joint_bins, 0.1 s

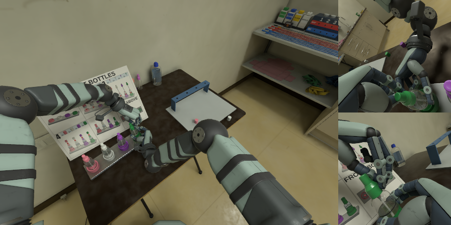R joints 88 -18 32 78 3 68 50, 547 166 53, 47 84 -25, 87 -48 1, 25, tips 13 17 105, 21 54 105, 6 56 105, -8 37 47. L joints 113 24 26 73 -3 -52 -102, 552 162 104, 0 0 -100, 10 100 0, 0, tips 9 -42 101, 20 -44 105, 2 -45 105, -8 -36 47. Torso joints 665. Base. Head 0 48. Camera 134 2 660, 67 0 -75, 0 -100 0

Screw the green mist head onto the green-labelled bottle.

128 128 128 128 128 128 128 32 128 128 128 128 128 128 128 128 128 128 128 128 128 128 128 128 128 128 128 1 128 128 128 128 128 128 128 128 128 128 128 128 128 128 128 128 128 128
